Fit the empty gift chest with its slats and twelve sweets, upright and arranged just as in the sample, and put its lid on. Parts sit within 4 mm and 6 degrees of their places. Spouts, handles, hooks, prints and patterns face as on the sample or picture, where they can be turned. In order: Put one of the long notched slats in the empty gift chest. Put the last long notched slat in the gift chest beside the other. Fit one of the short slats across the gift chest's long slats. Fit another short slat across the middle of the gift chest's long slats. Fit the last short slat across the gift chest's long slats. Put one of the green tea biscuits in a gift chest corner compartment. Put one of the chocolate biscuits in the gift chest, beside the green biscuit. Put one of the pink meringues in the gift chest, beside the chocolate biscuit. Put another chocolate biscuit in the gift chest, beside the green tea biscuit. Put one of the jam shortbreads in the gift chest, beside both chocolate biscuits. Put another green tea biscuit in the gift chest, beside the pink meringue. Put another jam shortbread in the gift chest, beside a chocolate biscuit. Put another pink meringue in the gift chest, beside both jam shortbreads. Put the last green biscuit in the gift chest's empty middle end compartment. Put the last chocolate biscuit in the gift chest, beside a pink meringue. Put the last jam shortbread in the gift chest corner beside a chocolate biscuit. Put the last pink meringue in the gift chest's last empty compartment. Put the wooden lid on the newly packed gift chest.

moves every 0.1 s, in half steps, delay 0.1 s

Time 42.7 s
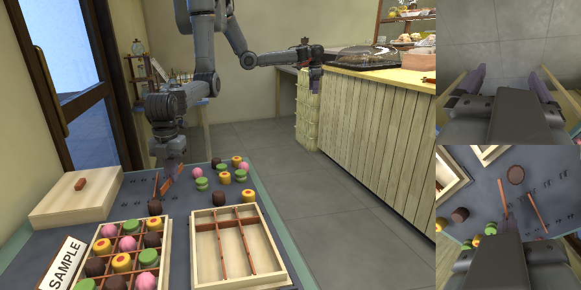C524 R458594409499600499404499527003e481542497 L625585621500600500487500401094e534535625

R543500443499538498500
R543498443498538501500
R543498443498536501500
R544500445498536501500
R544500445498538501500
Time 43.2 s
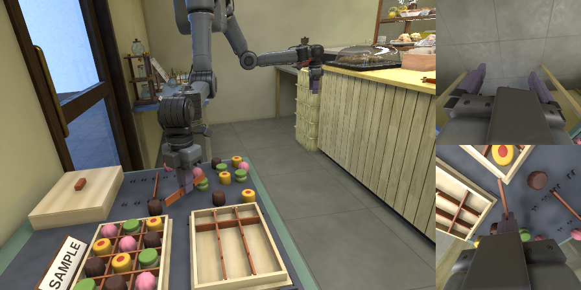C524 R470594394498600499419499559003e480540484 L625585621500600500487500401094e534535625

R543500443498538501500
R543498443497538499500
R544498445497538499500
R544500445500538500500
R543500443500536500500
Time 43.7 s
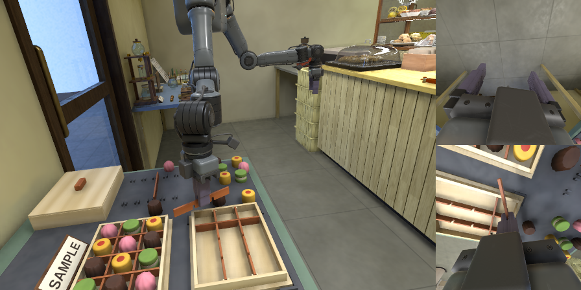C524 R482594378497600499446499584003e483534469 L625585621500600500487500401094e534535625

R543498443498536501500
R544500445498538501500
R540502449498534501500
R529504462498528501500
R517512477498520501500
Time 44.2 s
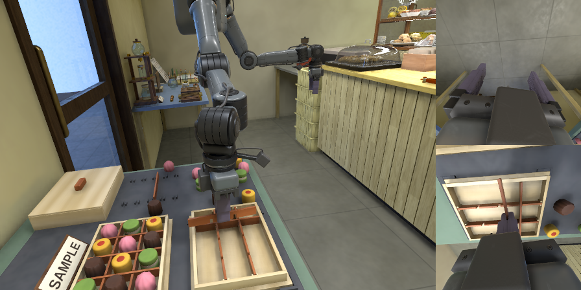C524 R494594363496600500478499598003e492523451 L625585621500600500487500401094e534535625

R511530487
R507534492
hold
R502504499
hold
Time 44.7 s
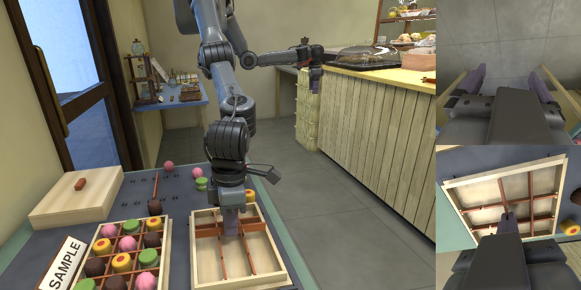C524 R497600360496600500487500599003e495516444 L625585621500600500487500401094e534535625

hold
R500502500500500500508
R498506501
R498508501
R500510500
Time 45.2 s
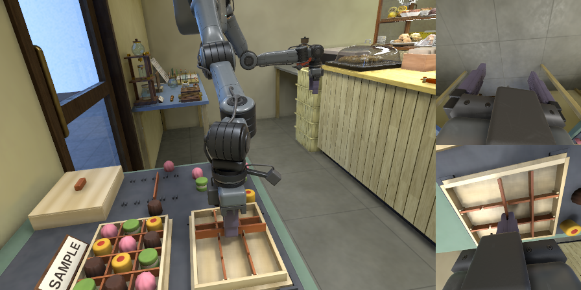C524 R497600360496600499487500599003e495516444 L625585621500600500487500401094e534535625

R503508501
R503508501501500497500
R501510502500500496500
R499510498500500496500
R497512499501500495500
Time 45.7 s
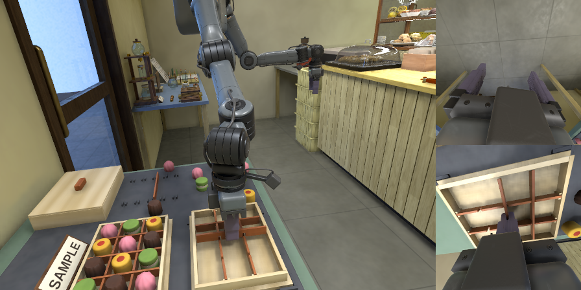C524 R497603360497600500487500599004e495515443 L625585621500600500487500401094e534535625

R497510499
R500510500
R500512500
R500510500
hold
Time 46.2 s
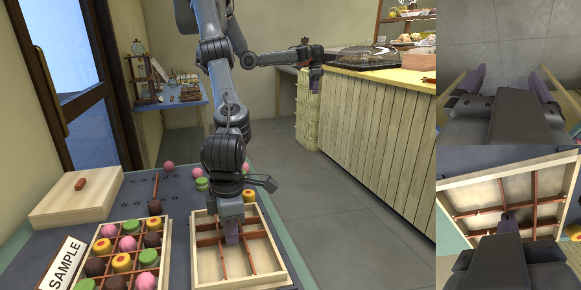C524 R497606360500600500487500599004e494512440 L625585621500600500487500401094e534535625

hold
R500500500500500500510
hold
hold
hold
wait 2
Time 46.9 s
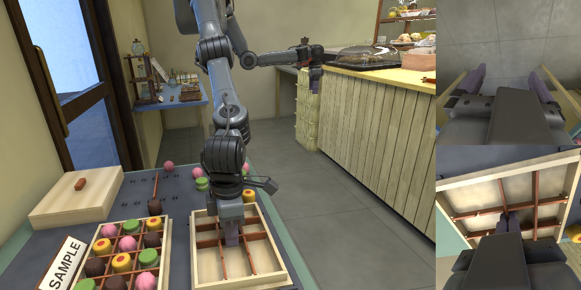C524 R497607360500600500487500599014e494512440 L625585621500600500487500401094e534535625

hold
R500482500
R500458500e502534531
R493446508500494500500
R481446523500486500500
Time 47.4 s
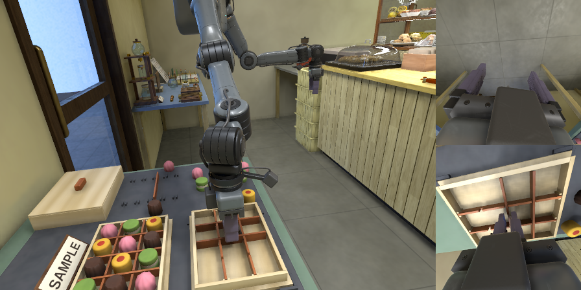C524 R496600360500600500486500599014e494516443 L625585621500600500487500401094e534535625

R471464538500478500500
R461486548500468500500
R453500555502462499500
R451502558501462502500
R452502557501462502500
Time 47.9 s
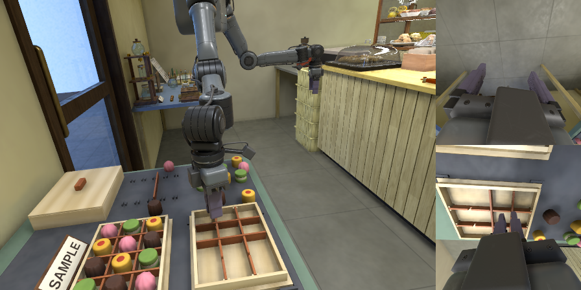C524 R487594371500600500461500592014e488529459 L625585621500600500487500401094e534535625

R452502557502462499500
R451500556500464500500
R451502556500464500500
R452504557503462501500
R454502556501462502500
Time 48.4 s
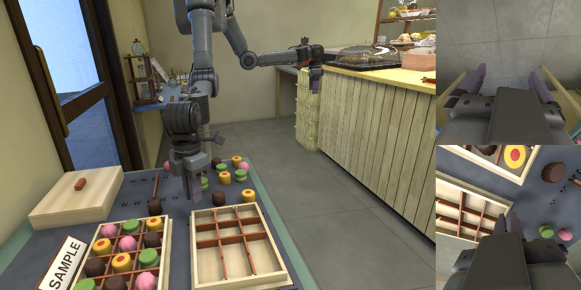C524 R473594387500600500431500572014e482537476 L625585621500600500487500401094e534535625

R453500555500462500500
R452502557500464500500
R454502556500464500500
R452502557502462499500
R453500555502462499500
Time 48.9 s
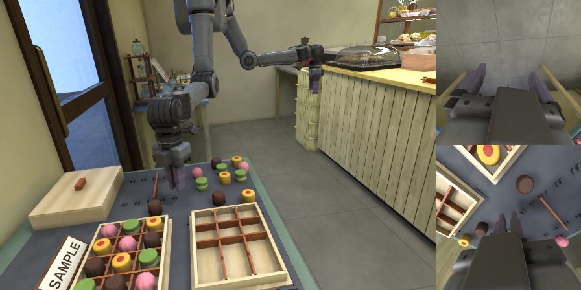C524 R460594402500600500410500543014e481541490 L625585621500600500487500401094e534535625

R453500555500462500500
R452500557501464502500
R452502557501464502500
R453502555500462500500
R453502555500462500500
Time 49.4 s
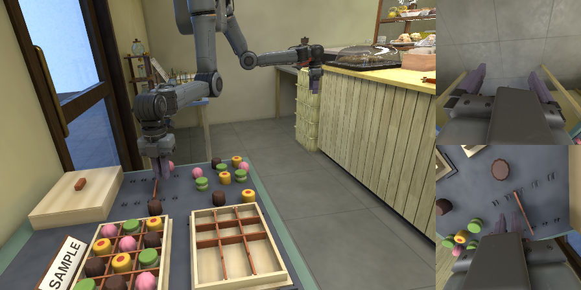C524 R447595418500600500400500509014e483542500 L625585621500600500487500401094e534535625

R459500549500468500500
R466500541500474500500
R480500525501484502500
R493500511501494502500
R498500501
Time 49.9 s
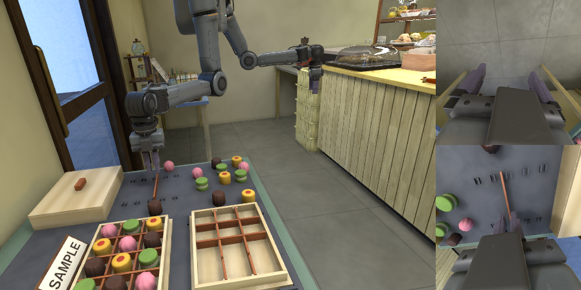C524 R438595428500600500401500485014e487542504 L625585621500600500487500401094e534535625

hold
hold
hold
R500518493 L500480500
R502534487 L500464500
R502524492 L500472500
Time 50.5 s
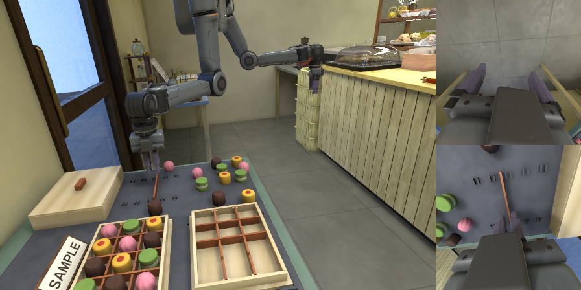C524 R438596428500600500401500485014e486542504 L625584621500600500487500401094e534535625

hold
R500500500
hold
hold
R500502500 L502502499
Re496488498 Le500488500
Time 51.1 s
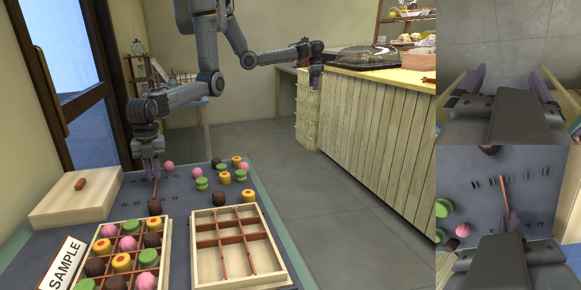C524 R438599427500600500401499485014e485542504 L625580621500600500487500401094e535535625

Re495476499 Le497478499
Re491470501 Le497472499
Re490468503 L498504501e497470499
R500502500e489464504 Le497464499
Re488460503 Le497462499
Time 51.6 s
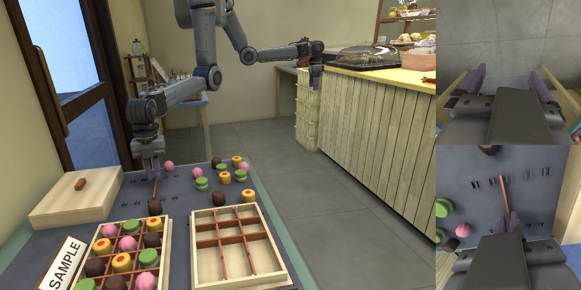C524 R438600427500600500401500485014e483537504 L625580621500600500487500401094e534529625

R500500500500500500500e487460501 L500500500e500460500
Re487462501 Le502462499
Re488464500 Le502464499
Re490468499 Le502468499
R500498500e492476498 L500498500e502476499
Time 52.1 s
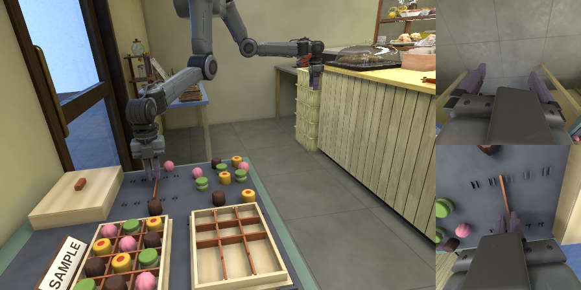C524 R438600427500600500401500485014e479526504 L625580621500600500487500401094e535518625

Re495484499 Le500484500
hold
hold
hold
hold
R500502500 L500492500
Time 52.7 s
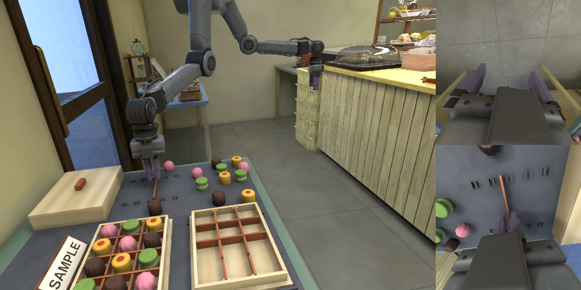C524 R438600427500600500401500485014e478522504 L625580621500600500487500401094e535515625

R501520497 L500462500
R501538495 L500432500
R500540496 L500434500
R499534498 L500454500
R500520500 L500476500
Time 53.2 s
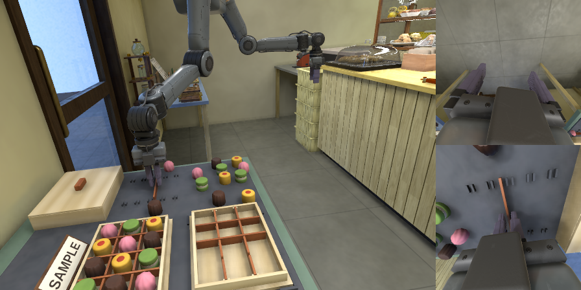C524 R438606426500600500401500485014e476522503 L625569621500600500487500401094e534515625

hold
hold
R500498500500500500486
hold
hold
hold
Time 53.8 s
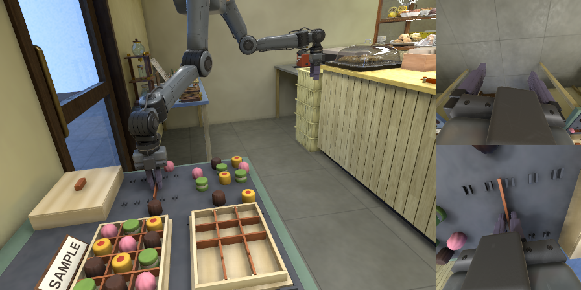C524 R438608426500600500401500485014e475522502 L625566621500600500487500401094e534515625

hold
hold
R500496500
R500478500
R501454497
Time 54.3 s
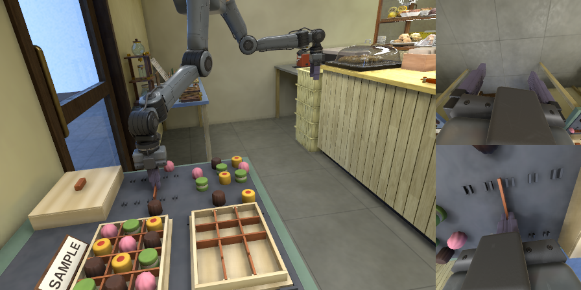C524 R438608426500600500401500485003e475522502 L625566621500600500487500401094e534515625

R507434492500502500500
R513428483500506500500
R525448467500518500500
R535472452500530500500
R543484443500534500500
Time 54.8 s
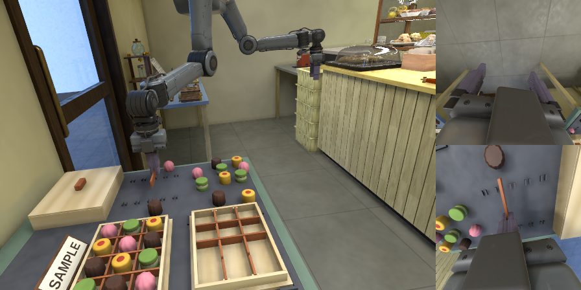C524 R442592421500600500400500494003e480522502 L625566621500600500487500401094e534515625

R545486437500536500500
R546486436500536500500
R546486436498536501500
R546486436498536501500
R546486439498534501500
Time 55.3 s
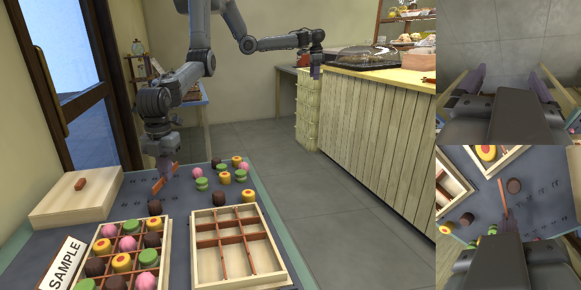C524 R455589404499600499404499529003e479521492 L625566621500600500487500401094e534515625

R546486436498534501500
R546486436498536501500
R546486436497536499500
R546486439499536498500
R546486439500536500500
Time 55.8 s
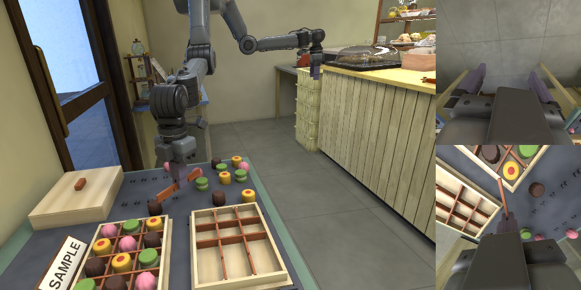C524 R468585386498600499419499559003e481518477 L625566621500600500487500401094e534515625

R546484436498534501500
R547486438498534501500
R547486438500536500500
R546486436500536500500
R546484436498536501500
